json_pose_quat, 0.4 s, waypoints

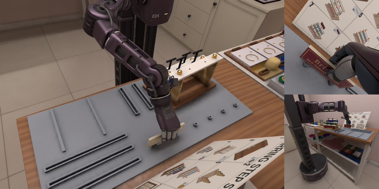R 630 -295 864, 0 0 -100, 100 -1 0, 5, tips 12 30 104, 17 47 105, 3 48 104, -10 48 102, -23 60 92. Base. Camera 865 -581 1399, -57 40 -72, 51 86 8
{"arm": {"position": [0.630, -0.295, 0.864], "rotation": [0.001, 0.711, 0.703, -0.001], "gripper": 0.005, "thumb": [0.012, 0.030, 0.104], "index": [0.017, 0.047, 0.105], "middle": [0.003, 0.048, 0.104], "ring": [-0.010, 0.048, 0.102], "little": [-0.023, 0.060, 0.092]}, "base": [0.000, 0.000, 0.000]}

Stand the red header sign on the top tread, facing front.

{"arm": {"position": [0.624, -0.285, 0.900], "rotation": [0.001, 0.710, 0.704, -0.003], "gripper": 0.000, "thumb": [0.011, 0.037, 0.102], "index": [0.017, 0.045, 0.104], "middle": [0.003, 0.045, 0.104], "ring": [-0.010, 0.048, 0.103], "little": [-0.023, 0.059, 0.092]}}
